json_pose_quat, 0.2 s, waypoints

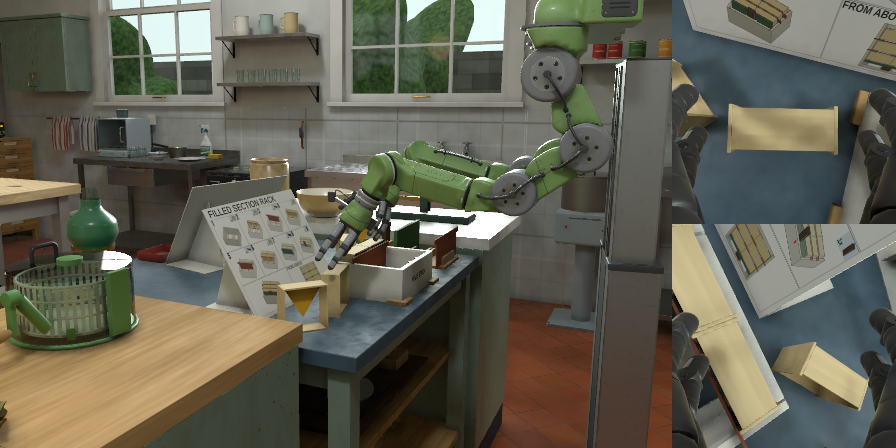R 591 -131 178, 60 30 -74, 75 -52 40, 126, tips 18 -71 147, 18 71 147, -18 71 146, -18 -71 147. L 576 161 147, 53 4 -85, 8 -100 0, 126, tips 18 71 147, 18 -71 146, -18 -71 147, -18 71 147. Base. Camera 81 1676 520, 30 -94 -18, -95 -31 0
{"right": {"position": [0.591, -0.131, 0.178], "rotation": [0.032, 0.794, 0.489, 0.361], "gripper": 0.126, "thumb": [0.018, -0.071, 0.147], "index": [0.018, 0.071, 0.147], "middle": [-0.018, 0.071, 0.146], "ring": [-0.018, -0.071, 0.147]}, "left": {"position": [0.576, 0.161, 0.147], "rotation": [0.011, -0.961, -0.038, -0.274], "gripper": 0.126, "thumb": [0.018, 0.071, 0.147], "index": [0.018, -0.071, 0.146], "middle": [-0.018, -0.071, 0.147], "ring": [-0.018, 0.071, 0.147]}, "base": [0.000, 0.000, 0.000]}

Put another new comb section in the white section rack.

{"right": {"position": [0.607, -0.153, 0.176], "rotation": [0.011, 0.836, 0.424, 0.347], "index": [0.018, 0.071, 0.146]}, "left": {"position": [0.576, 0.162, 0.147]}}
